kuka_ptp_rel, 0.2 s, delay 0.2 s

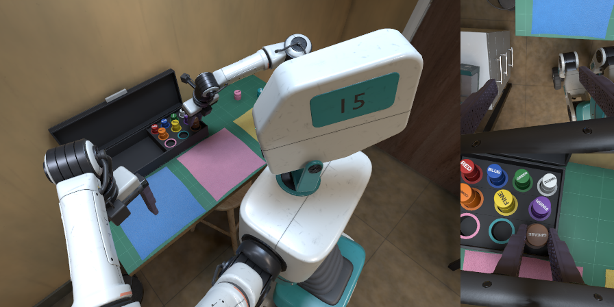R joints 120 31 -115 98 -90 72 76, 568 -161 869, 41 -8 -91, -19 -98 0, 32. L joints 6 136 26 105 -36 101 -151, 305 318 1067, 0 0 -100, 0 -100 0, 128. Torso joints 199. Base. Camera -20 366 1646, 38 -48 -79, -80 -60 -2

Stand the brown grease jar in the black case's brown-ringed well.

R: PTP_REL {A1 -0.06, A2 -0.01, A3 -0.03, A4 0.05, A5 -0.08, A6 -0.05, A7 0.08}
R: GRIP(26.5)
